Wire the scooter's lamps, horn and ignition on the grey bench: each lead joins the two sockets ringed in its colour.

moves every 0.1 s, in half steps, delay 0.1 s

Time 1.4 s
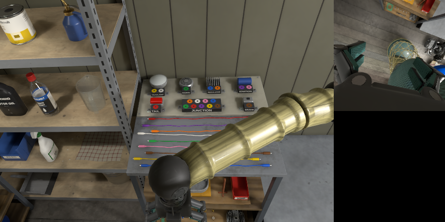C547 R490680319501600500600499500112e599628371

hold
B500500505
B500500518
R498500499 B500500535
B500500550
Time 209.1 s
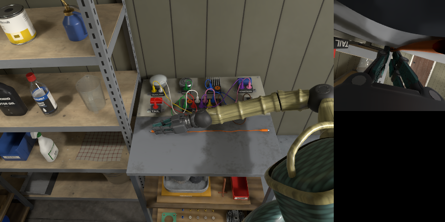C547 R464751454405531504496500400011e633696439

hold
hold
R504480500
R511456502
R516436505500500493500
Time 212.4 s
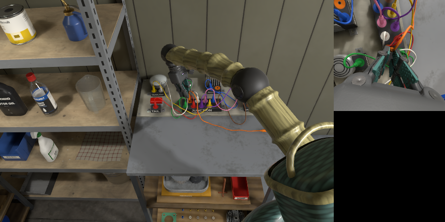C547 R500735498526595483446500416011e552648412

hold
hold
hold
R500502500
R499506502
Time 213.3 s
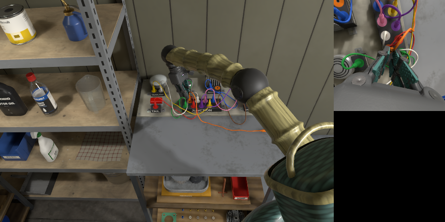C547 R500737498526595483446500416011e552649413

R502504504
R502508501
R500510500
R500512500
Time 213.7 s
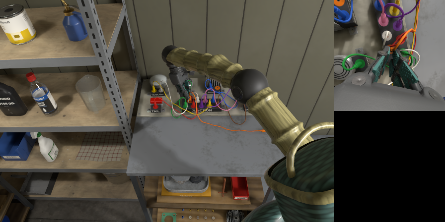C547 R501738499526595483446500416011e552650413

R500514500
R500516500
R500518500
R500522500
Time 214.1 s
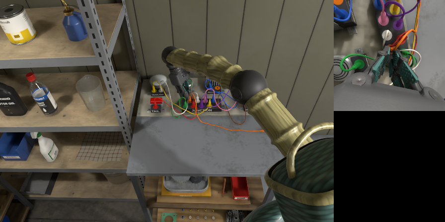C547 R501739499526595483446500416011e551652414

R500526500
R500522500
R500528500
R499502502500500500500
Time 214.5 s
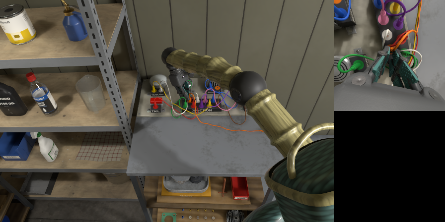C547 R501741499527595483446500416011e551653414

hold
R500502500501500503500
hold
hold
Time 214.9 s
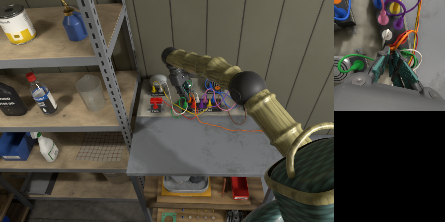C547 R501741499527595483446500416011e551653414

hold
R501500498
R501498498
hold
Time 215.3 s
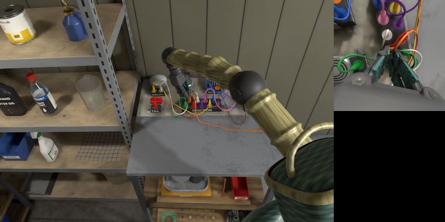C547 R501741499526595483446500416011e551652414

hold
R500498500500500500510
R500494500500500500512
R500474500
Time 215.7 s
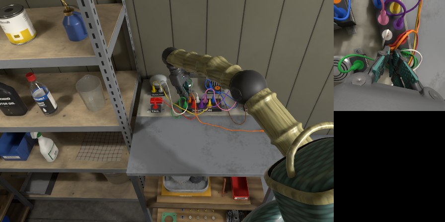C547 R501740499526595483446500416014e551652414

R501450498500498500507
R512426488502490501500
R526416476502478504505
R534430466504456509500e546384457
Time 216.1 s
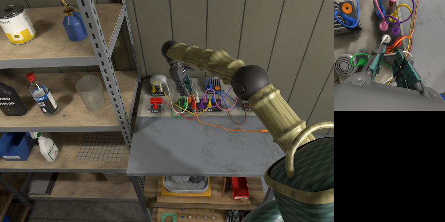C547 R502728498526595485451500413032e552645411

R535456460504438514506e561384455
R535472456503430515500e573394459
R535478456502426517505e586408467
R538482459501428519500e597426480
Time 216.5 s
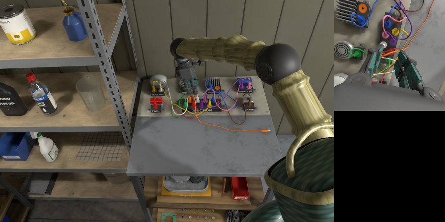C547 R510719489520598499496500400043e565620401

R540486463496432519500e607446495
R541490466492430518500e619466510
R544492465489428519500e629484522
R549492468487428518500e632500528
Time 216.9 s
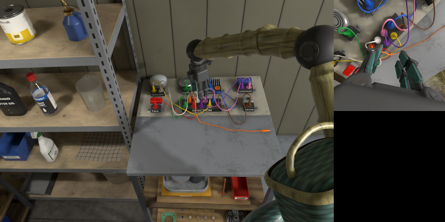C547 R519717481505600502549500413045e588607399

R550494469485430517500e628518535
R550498474482432515500e616534540
R551500476479434513500e599546541
R552502479476432509500e581554543
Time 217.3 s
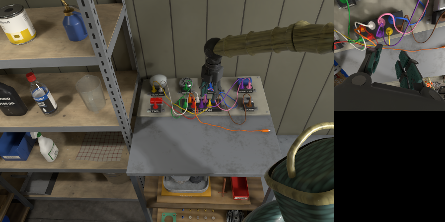C547 R530715474494599490586501450045e615609406

R552502479473430507500e563558544
R552504479470432503500e541558540
R552506482470432499500e520554537
R551510484468432495500e498550536
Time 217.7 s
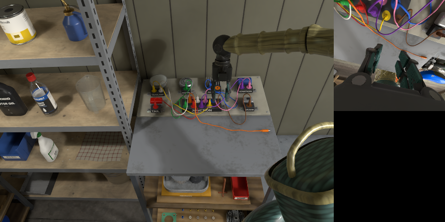C547 R541716469500595469600500500045e630621414

R549510484467432490500e481546533
R546514485467432485500e467540529
R546514485467434481500e458534524
R545516482467434476500e432506509
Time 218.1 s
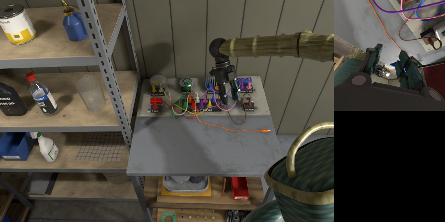C547 R552718466526585454587500550045e628630421

R543520481471434471500e393468484
R540522479474436466500e363446464
R539524477477438464500e349442449
R545530475482438459500e344450439
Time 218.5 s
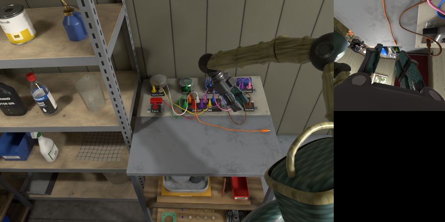C547 R562722461564566459553501585045e609625418

R549536471486442457500e361470444
R552544466490446457500
R554554467494454459500
R552562470497472473500
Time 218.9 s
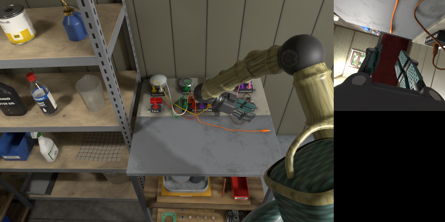C547 R573731455591539487514500599045e582618408

R544562477500488488500e486524513
R530546488e502520517
R519534495e501516514
Re500510507
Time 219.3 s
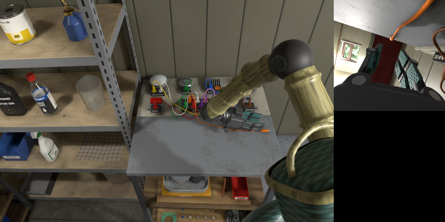C547 R582742451595531495505500600045e576623409

R500504500
R500500500
hold
R501500498500500500477
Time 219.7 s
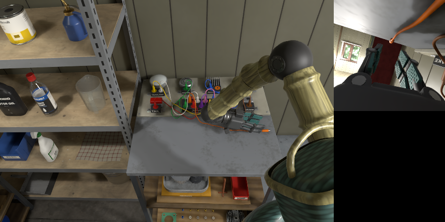C547 R582744450595531495505500600045e576624410

R511504497
R524510495502498501500
R525512494
R519512495
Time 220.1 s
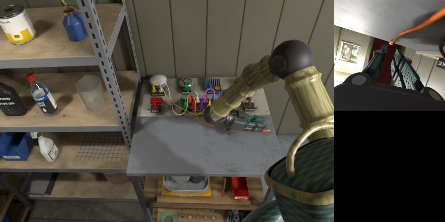C547 R585745450595531496504500600022e577624410

R511516497
R507520500
R504518500
R503512499
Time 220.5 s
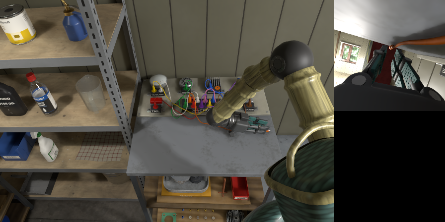C547 R588749449595531496504500600022e578625412

R503506499e505506507
R503504499
R503504499500500500490
R503504499500500500490
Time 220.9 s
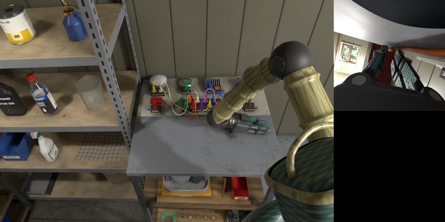C547 R588750449595531496504499600022e578627413

R503504499500500500490
R502504501500498500487
hold
hold
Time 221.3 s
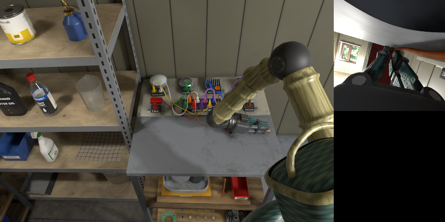C547 R588750449595531497503500600011e578627413

hold
hold
R498480503
R494454510
R492422525501504510500e540448475
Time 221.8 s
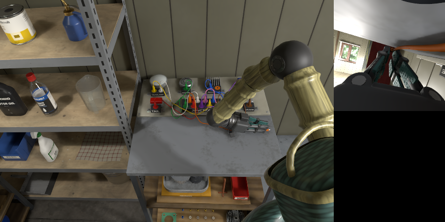C547 R588747450595531497503500600011e578626412

R492406542501510522500e572438475
R496408558504518537500e602442481
R498422566507526548500e617458490
R495438571510532554500e625474496
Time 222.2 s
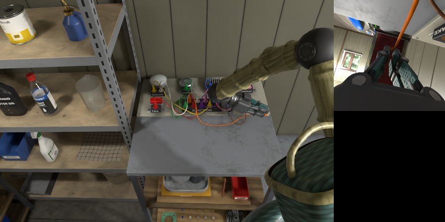C547 R586728460586550489514499599011e592614407

R495450571514534559500
R492462569520536558500
R487472566522540554500
R479480564525544552500
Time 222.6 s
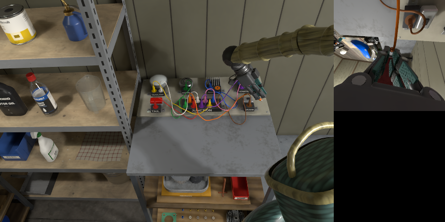C547 R584718475553582478540499592011e617610407

R473488563529546549500e584512498
R465494560534548545500e571508498
R457500558536552542500
R448506558537554536500
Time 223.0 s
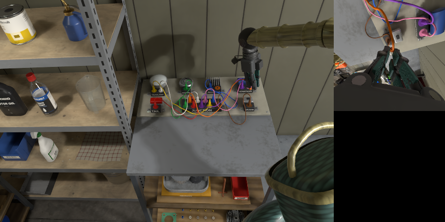C547 R578716489514598487569500572011e634612407

R442512556537554528500
R434518557536556521500
R426526556536556518500
R418538556532550512500
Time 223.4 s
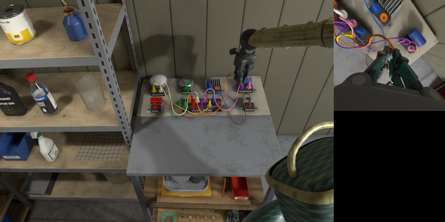C547 R565719502494599513592501538011e633610405

R419550552528542507500e379504508
R431560543519526504500
R451564529508512502500
R474552517
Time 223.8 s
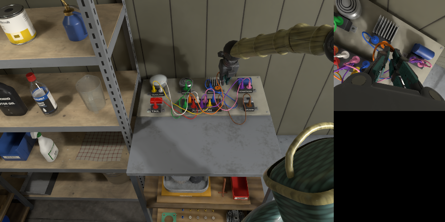C547 R550729512495595530599501514011e611611407

R488540505
R494520499
hold
hold
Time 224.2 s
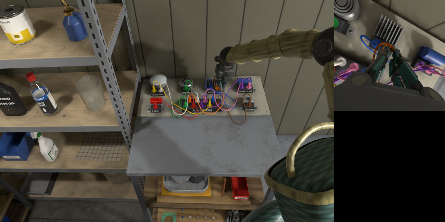C547 R547736514495595531599501513011e605615410

hold
R498502499
R495504497
R490506497
R490506497
